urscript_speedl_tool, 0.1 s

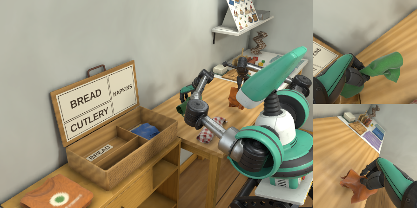R 507 766 1648, -3 100 0, 54 2 84, 0, tips 15 37 124, 23 52 126, 2 49 126, -13 47 122, -28 49 109. L 174 776 1493, -2 100 1, 80 2 -60, 0, tips 15 -35 125, 19 -51 126, 4 -49 126, -12 -48 122, -27 -49 109. Base. Camera 1712, 0 46 89, 100 0 0

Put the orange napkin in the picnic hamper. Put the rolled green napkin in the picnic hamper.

speedl(in_tool([0.010, -0.004, -0.053, -0.04, 0.02, -0.02]), a=5) # right
rq_move(255) # right
set_thumb([0.000, 0.000, 0.000]) # right
set_index([0.000, 0.000, 0.000]) # right
set_middle([0.000, 0.000, 0.000]) # right
set_ring([0.000, 0.000, 0.000]) # right
set_little([0.000, 0.000, 0.000]) # right
speedl(in_tool([-0.022, -0.008, -0.047, 0.00, 0.00, 0.00]), a=5) # left
rq_move(255) # left
set_thumb([0.000, 0.000, 0.000]) # left
set_index([0.000, 0.000, 0.000]) # left
set_middle([0.000, 0.000, 0.000]) # left
set_ring([0.000, 0.000, 0.000]) # left
set_little([0.000, 0.000, 0.000]) # left
set_base([0.000, 0.000, 0.00])
